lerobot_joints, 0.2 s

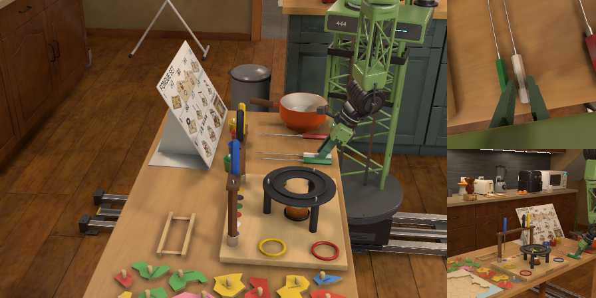R joints -12 65 127 -117 33 -156, 674 11 10, 15 -46 -87, -95 -31 0, 22. Torso joints 816. Base. Camera 2196 350 885, -80 -35 -49, -40 92 0
{"j1.pos": -12.0, "j2.pos": 65.5, "j3.pos": 127.3, "j4.pos": -117.0, "j5.pos": 32.7, "j6.pos": -155.7, "grip.pos": 22, "t1.pos": 815.6, "forward.pos": 0.0, "left.pos": 0.0, "turn_left.pos": 0.0}

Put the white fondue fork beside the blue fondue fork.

{"j1.pos": -11.7, "j2.pos": 65.8, "j3.pos": 127.1, "j4.pos": -117.4, "j5.pos": 32.8, "j6.pos": -155.4, "grip.pos": 22, "t1.pos": 815.7, "forward.pos": 0.0, "left.pos": -0.1, "turn_left.pos": 0.0}
